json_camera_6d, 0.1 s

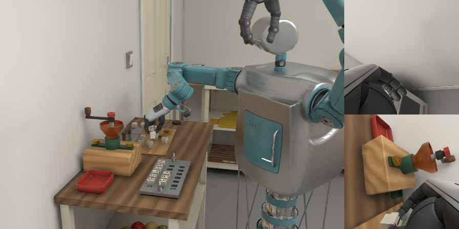R -83 69 1448, -14 74 65, -95 9 -31, 10, tips 15 29 124, 15 63 125, 7 44 63. L 193 -170 762, -1 95 30, 88 -13 45, 45, tips 15 -17 124, 21 -77 125, 4 -77 125. Base. Camera 1471, 1 -95 -30
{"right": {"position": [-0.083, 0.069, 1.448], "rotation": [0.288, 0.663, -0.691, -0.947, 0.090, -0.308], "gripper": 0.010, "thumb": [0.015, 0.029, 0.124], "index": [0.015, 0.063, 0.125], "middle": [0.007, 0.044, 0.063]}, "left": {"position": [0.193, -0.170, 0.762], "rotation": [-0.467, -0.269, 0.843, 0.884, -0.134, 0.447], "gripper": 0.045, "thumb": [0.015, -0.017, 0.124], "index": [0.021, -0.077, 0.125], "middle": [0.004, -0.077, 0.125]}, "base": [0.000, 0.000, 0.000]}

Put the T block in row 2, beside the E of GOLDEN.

{"right": {"position": [-0.056, 0.092, 1.404], "rotation": [0.153, 0.669, -0.727, -0.986, 0.052, -0.160], "gripper": 0.000, "thumb": [0.017, 0.042, 0.121], "index": [0.017, 0.050, 0.121], "middle": [0.007, 0.045, 0.063]}, "left": {"position": [0.194, -0.171, 0.762], "rotation": [-0.466, -0.270, 0.842, 0.885, -0.133, 0.447], "gripper": 0.045, "thumb": [0.015, -0.017, 0.124], "index": [0.021, -0.076, 0.125], "middle": [0.004, -0.077, 0.125]}, "base": [0.000, 0.000, 0.000]}
